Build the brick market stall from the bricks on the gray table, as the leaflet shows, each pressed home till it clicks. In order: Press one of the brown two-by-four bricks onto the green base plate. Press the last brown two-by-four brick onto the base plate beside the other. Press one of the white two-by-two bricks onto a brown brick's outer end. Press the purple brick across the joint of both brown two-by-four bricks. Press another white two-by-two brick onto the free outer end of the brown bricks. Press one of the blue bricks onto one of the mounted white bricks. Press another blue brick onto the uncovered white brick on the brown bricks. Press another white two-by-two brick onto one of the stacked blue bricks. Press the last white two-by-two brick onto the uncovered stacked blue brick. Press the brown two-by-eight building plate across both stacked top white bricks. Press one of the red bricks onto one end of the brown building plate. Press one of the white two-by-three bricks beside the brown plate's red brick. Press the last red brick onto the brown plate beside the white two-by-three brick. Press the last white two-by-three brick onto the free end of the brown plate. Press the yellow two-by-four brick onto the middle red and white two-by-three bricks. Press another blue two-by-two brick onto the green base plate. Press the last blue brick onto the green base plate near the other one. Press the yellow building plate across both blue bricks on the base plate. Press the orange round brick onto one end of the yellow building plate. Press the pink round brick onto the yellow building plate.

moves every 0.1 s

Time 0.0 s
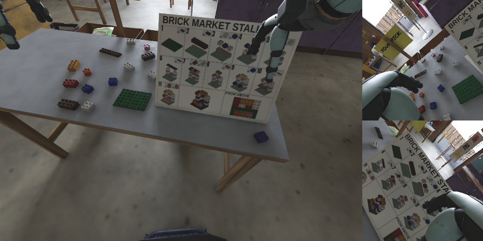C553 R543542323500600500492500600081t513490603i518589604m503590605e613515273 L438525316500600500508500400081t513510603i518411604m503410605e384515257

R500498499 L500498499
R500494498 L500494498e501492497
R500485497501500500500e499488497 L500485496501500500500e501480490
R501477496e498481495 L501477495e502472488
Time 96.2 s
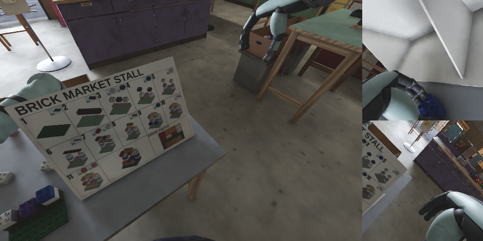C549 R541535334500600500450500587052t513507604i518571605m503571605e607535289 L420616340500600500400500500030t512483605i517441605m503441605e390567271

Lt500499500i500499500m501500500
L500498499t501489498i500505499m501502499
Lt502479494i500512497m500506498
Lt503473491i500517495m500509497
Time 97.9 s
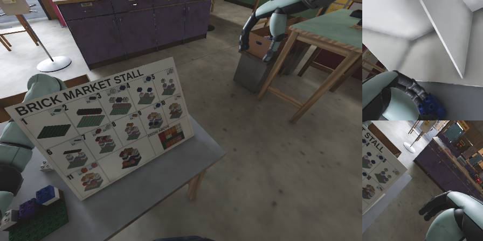C549 R541535334500600500450500587052t513507604i518571605m503571605e607536289 L420616340500600500400500500026t513480604i518442605m503442605e400582272

hold
L490490499
L478482497500499500500
L467478491501496499500
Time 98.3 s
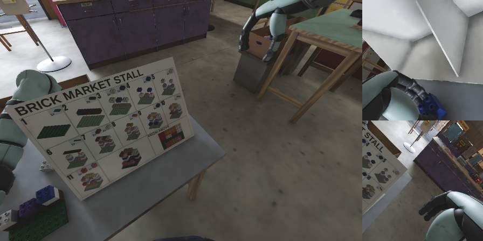C549 R541535334500600500450500587052t513507604i518571605m503571605e606536289 L415612340500600500400500500026t513480604i518442605m503442605e397579271

L460477483501494499500
L457481473501491499500
L459486465501488498500e471503463
L463491459502488498500e473508455
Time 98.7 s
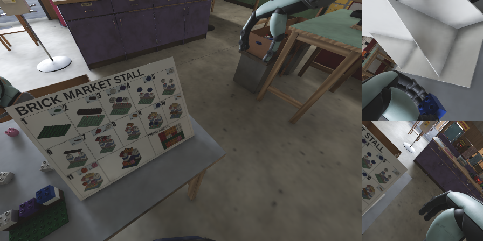C549 R541535334500600500450500587052t513507604i518571605m503571605e607536289 L397604329502600503401502486026t513480604i518442605m503442605e385578258

L466495454502488498500e475508449
L470498451502489498500
L475500449502491498500
L479500446503493498500
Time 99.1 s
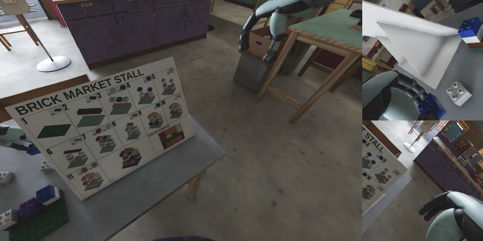C549 R541535334500600500450500587052t513507604i518571605m503571605e607536289 L382603305504600509405506469026t513480604i518442605m503442605e375581233

L483499445503495497500e496507444
L490497444503496497500e502509445
L497497443504495497500e507510443
L507496444505490497500e517515439
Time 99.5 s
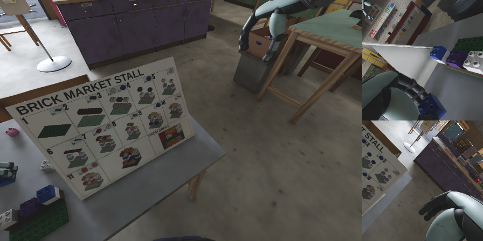C549 R541535334500600500450500587052t513507604i518571605m503571605e607536289 L379603281506598517409512461026t513480604i518442605m503442605e376585206

L515494446505485497500e526518439
L520495453503486498500e529516448
L523497463501489498500
L520497474500494499500
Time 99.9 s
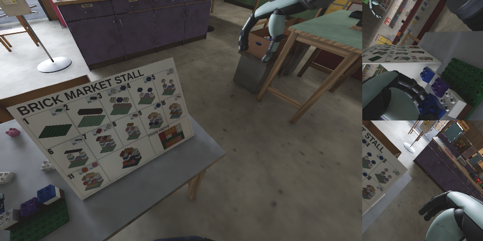C549 R541536335500600500450500587052t513507604i518571605m503571605e606536290 L388601263504597523418516445026t513480604i518442605m503442605e388592184

L515498481500498499500
L509499489
hold
hold
